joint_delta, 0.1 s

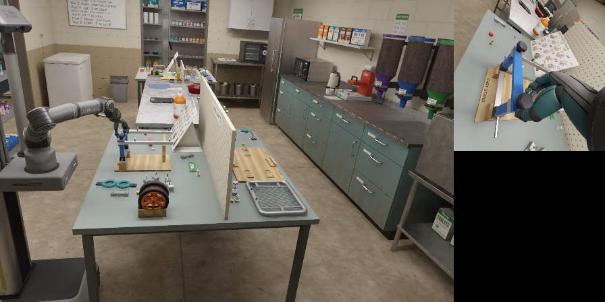R joints 72 58 108 120 -52 51 -4, 418 127 208, 0 -1 -100, 57 82 -1, 39, tips 13 14 105, 17 65 106, 3 65 106. Torso joints 581. Base. Camera 634 -1554 831, 19 90 -38, 98 -18 8

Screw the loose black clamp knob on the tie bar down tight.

R363653482349565710121499t500499500i500500500m500501500 B500500500
